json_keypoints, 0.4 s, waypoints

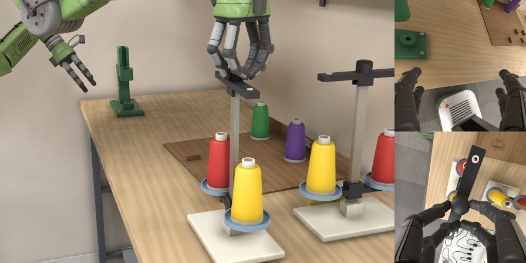R 369 -692 335, 0 0 -100, 100 10 0, 26, tips 18 -21 147, 18 22 146, -18 6 142, -18 -6 142. L 346 198 147, 45 -47 -76, -32 -88 35, 126, tips 18 74 147, 18 -74 147, -18 -74 147, -18 74 147. Base. Camera -117 -1440 516, 45 84 -31, 88 -47 -1
{"right": {"points": [368.7, -692.2, 455.4, 346.1, -694.5, 335.3, 392.0, -690.1, 335.4], "thumb": [17.8, -20.5, 146.6], "index": [18.4, 21.6, 146.5], "middle": [-18.4, 6.1, 141.8], "ring": [-18.4, -6.1, 141.8]}, "left": {"points": [291.2, 255.1, 237.6, 321.8, 134.2, 172.8, 369.2, 262.4, 121.0], "thumb": [18.4, 74.0, 146.6], "index": [18.4, -74.1, 146.5], "middle": [-18.4, -74.1, 146.5], "ring": [-18.4, 74.1, 146.5]}, "base": [0.0, 0.0, 0.000]}

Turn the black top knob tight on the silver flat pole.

{"right": {"points": [355.0, -686.5, 455.4, 344.0, -675.3, 335.4, 365.5, -698.1, 335.4], "thumb": [18.0, -5.9, 141.5], "index": [18.4, -0.4, 138.0], "middle": [-18.4, 0.4, 138.6], "ring": [-18.4, -0.4, 138.6]}, "left": {"points": [291.3, 255.3, 237.4, 322.0, 134.5, 172.7, 369.4, 262.6, 120.9]}, "base": [-0.1, -0.1, 0.000]}
